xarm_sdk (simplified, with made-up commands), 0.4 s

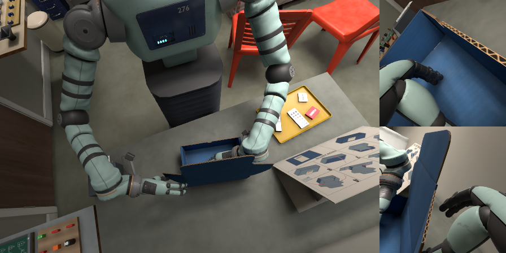R 477 -131 182, -8 53 -85, 59 71 39, 63, tips 10 0 104, 18 76 105, 3 77 105. L 419 50 13, 0 -3 -100, 11 99 -3, 81, tips 13 9 103, 18 -88 105, 3 -90 105. Base. Camera 555 -33 803, -38 -1 -93, 25 96 -11
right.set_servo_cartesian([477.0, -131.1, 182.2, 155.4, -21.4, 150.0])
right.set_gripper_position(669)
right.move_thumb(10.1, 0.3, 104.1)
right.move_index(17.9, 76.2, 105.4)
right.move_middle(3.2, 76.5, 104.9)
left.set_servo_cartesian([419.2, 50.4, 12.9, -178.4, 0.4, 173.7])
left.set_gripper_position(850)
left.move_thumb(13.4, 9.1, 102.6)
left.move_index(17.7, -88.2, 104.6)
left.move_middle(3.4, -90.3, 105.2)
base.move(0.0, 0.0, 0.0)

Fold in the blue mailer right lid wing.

right.set_servo_cartesian([466.9, -117.4, 176.0, 159.4, -32.1, 137.4])
right.set_gripper_position(738)
right.move_thumb(15.0, -3.6, 104.1)
right.move_index(17.8, 78.4, 105.4)
right.move_middle(3.2, 79.5, 104.9)
left.set_servo_cartesian([419.5, 54.0, -3.1, -179.6, -0.1, 174.0])
left.set_gripper_position(747)
left.move_thumb(11.3, 5.0, 102.5)
left.move_index(17.7, -89.5, 104.5)
left.move_middle(0.4, -79.4, 107.2)
base.move(0.1, 0.0, 0.0)
